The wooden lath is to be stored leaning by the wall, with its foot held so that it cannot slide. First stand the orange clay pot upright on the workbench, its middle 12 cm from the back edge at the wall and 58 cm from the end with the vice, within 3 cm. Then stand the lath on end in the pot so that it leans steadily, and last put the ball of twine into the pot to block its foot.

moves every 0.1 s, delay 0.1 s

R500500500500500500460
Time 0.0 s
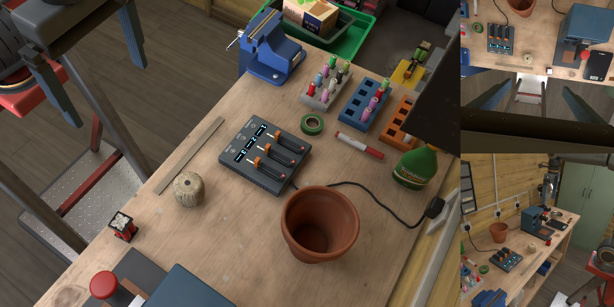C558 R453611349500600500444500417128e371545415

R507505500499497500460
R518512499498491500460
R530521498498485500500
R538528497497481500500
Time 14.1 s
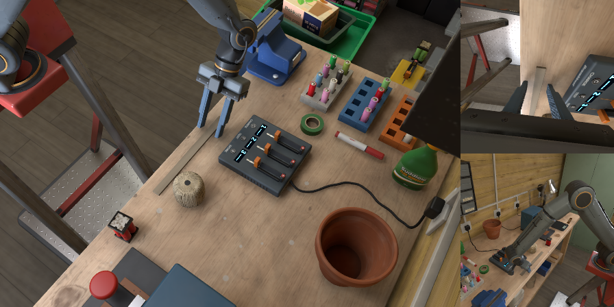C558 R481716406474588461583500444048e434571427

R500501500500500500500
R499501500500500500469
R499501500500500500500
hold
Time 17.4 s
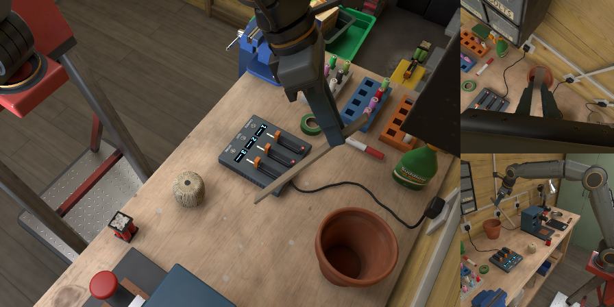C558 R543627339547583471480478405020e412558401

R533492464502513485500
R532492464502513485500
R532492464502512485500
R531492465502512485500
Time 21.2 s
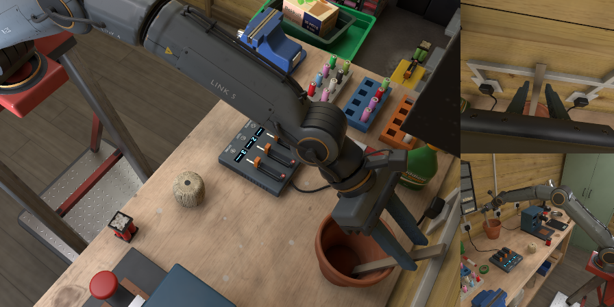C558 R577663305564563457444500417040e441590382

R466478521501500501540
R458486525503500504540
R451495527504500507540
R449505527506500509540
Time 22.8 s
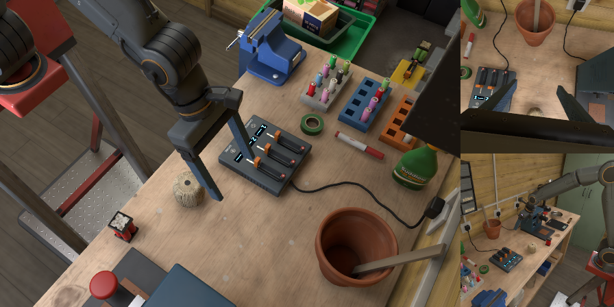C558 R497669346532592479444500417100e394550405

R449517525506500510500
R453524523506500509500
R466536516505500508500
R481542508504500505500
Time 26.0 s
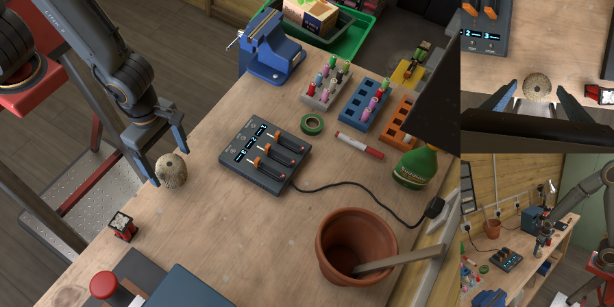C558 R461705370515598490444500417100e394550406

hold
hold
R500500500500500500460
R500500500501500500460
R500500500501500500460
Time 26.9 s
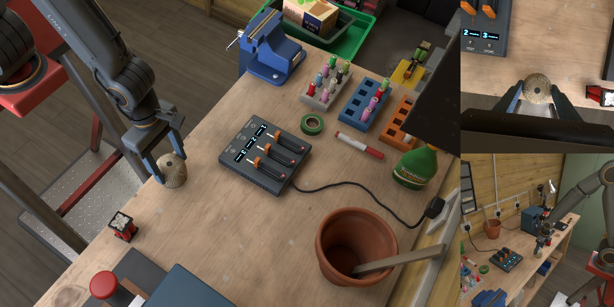C558 R461706370515598490444500417070e395550405

R500500500500500500490
R500500500500500500490
hold
hold
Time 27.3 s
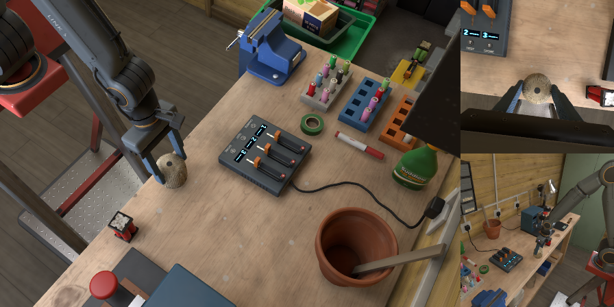C558 R461706370515598490444500417070e395550405

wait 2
R500486500
R502470499
R507457496
R514453492
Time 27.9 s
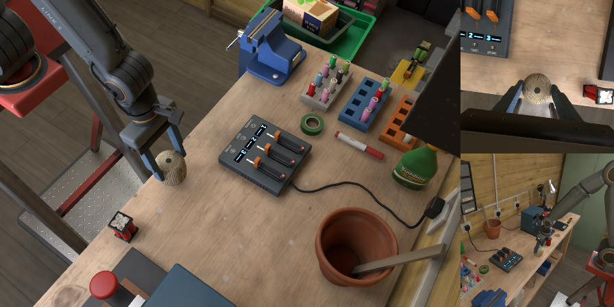C558 R461700370515598490444500417070e391549408

R523453487500500500500
R531458482499500499500
R537464479
R540468478499500499500
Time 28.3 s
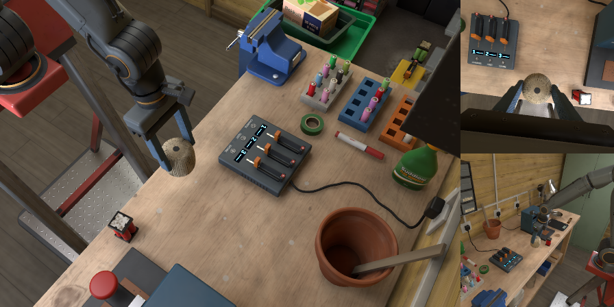C558 R472679364516598489444500417070e386547410

R543473476499500498500
R544476476
R546482475
R547487474
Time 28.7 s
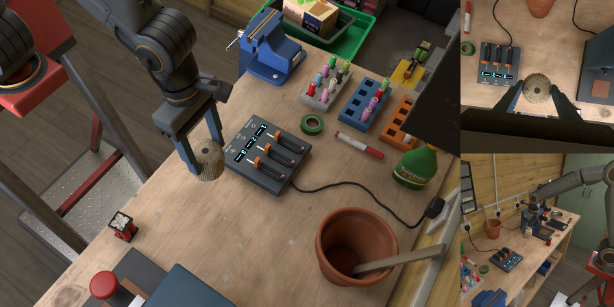C558 R488668355517598489444500417070e393550406

R548493473499500499500
R548498473
R549501473
R549501473
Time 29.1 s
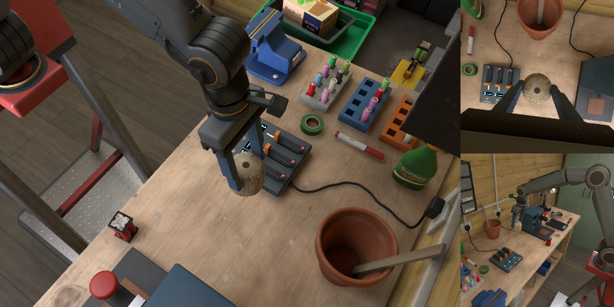C558 R509665344517598488444500417070e409558398

R549501473
R548502473
R548502473
R548502473
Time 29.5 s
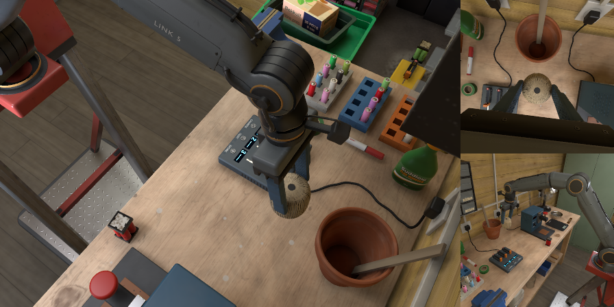C558 R532666331517598489444500417070e431577386

R544501475
R540501478
R532500482
R524501487
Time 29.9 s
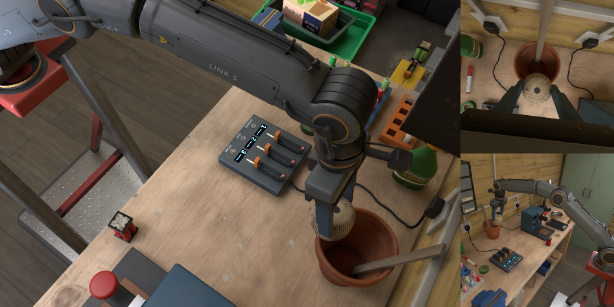C558 R548666323517598489444500417070e443594379

R513499492
hold
R501499499
hold
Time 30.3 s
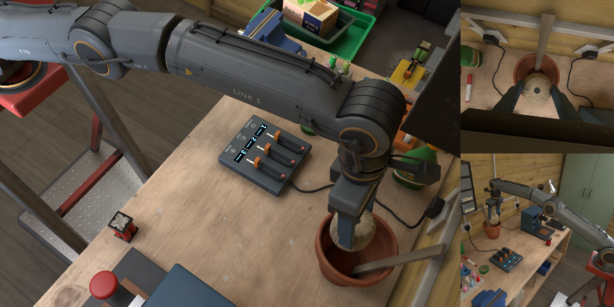C558 R555667319517598488444500417070e450609376

hold
R501511500
R503525499
R505539498501500501500
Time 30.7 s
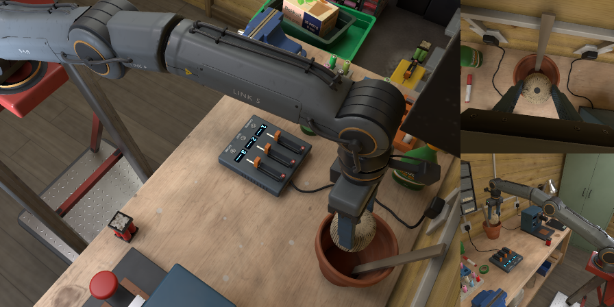C558 R555668319518598488444500417070e450609376

R506545497
R505546497
R504540498500500500500
R504536498
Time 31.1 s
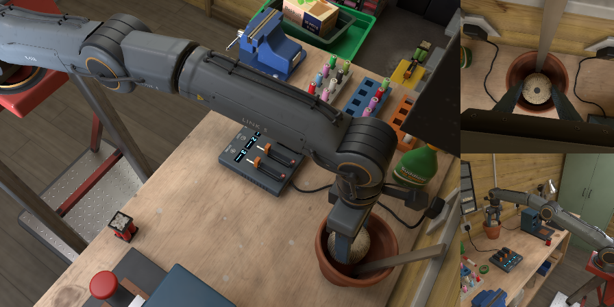C558 R557688318516598489444500417070e453618374

R504532498501500501500
R503523498
R502518498
R501511499
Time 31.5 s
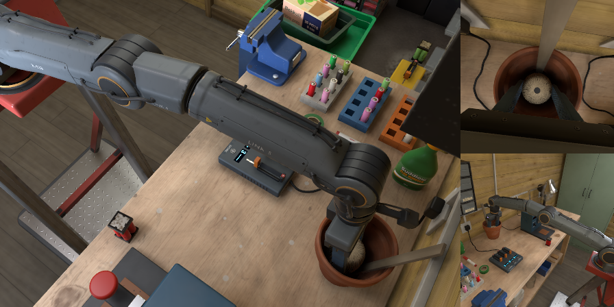C558 R559700317515598490444500417070e455627373

R501509499
R501505499
hold
hold
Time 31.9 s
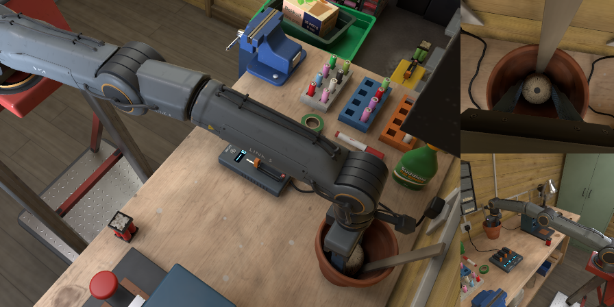C558 R559704317515598490444500417070e455630373

R500501500500500500510
R500501500500500500505
hold
hold
hold
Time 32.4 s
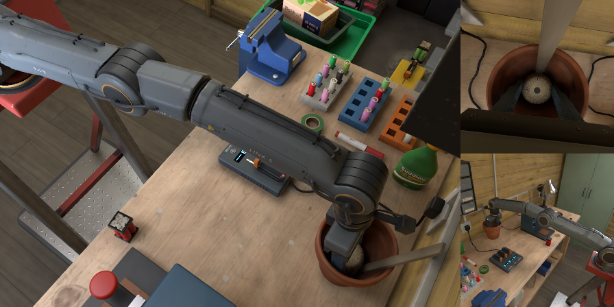C558 R559704317515598490444501417076e455630373

hold
R500498500
R499487500
R497474501
R495460503
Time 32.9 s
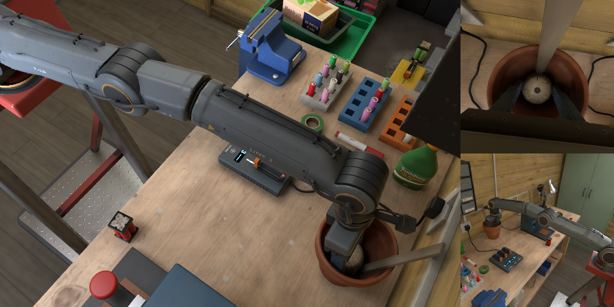C558 R559702317515598490444500417075e455629373

R494452504
R492448506
R490451508
R483462512
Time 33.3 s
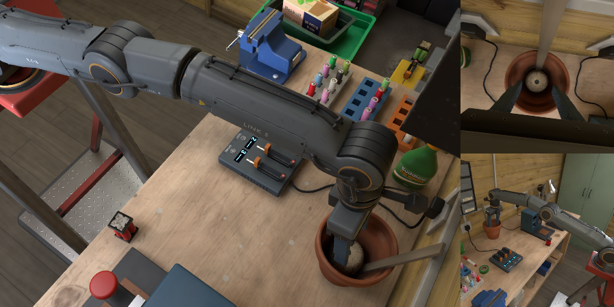C558 R557683318516598490444501417075e452617374

R477474515
R472480519
R467480523
R462480526
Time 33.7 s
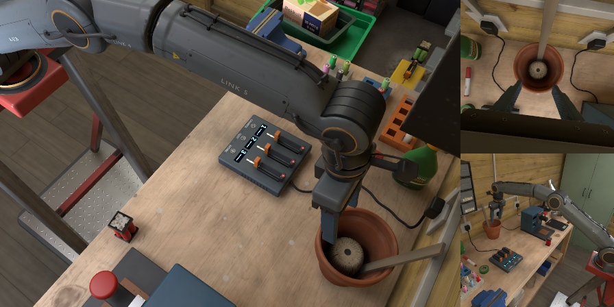C558 R548670324516598490444501417075e443594380

R462480526
R467484523
R476488517
R485492511
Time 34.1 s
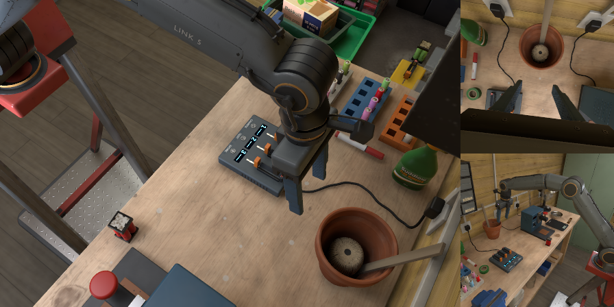C558 R532662335516598490444501417075e428573389

R493497505
hold
hold
hold
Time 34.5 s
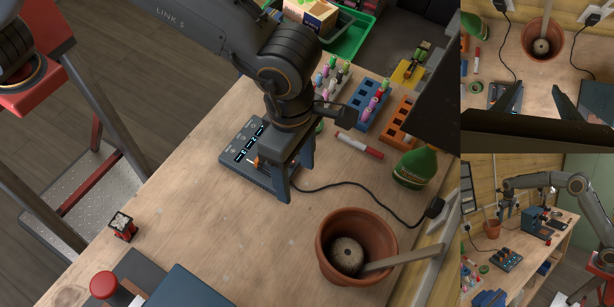C558 R528660337516598490444500417075e425569391

hold
hold
hold
hold
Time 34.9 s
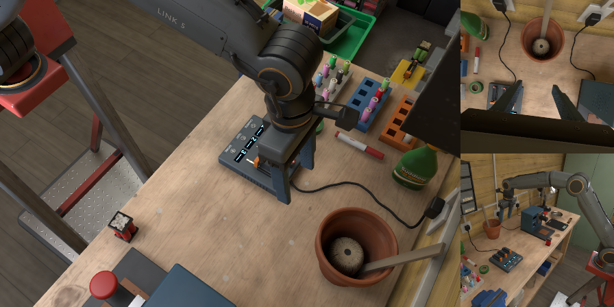C558 R528660337515598490444501417075e425570391

hold
hold
hold
hold
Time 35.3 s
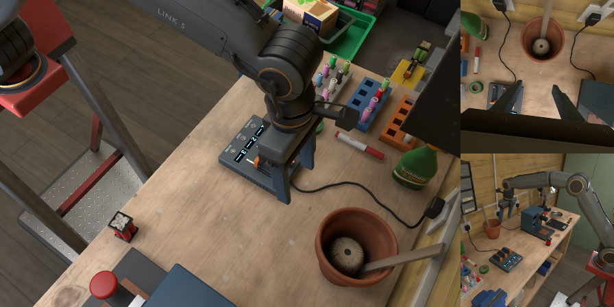C558 R528660337515598490444500417075e425570391

done
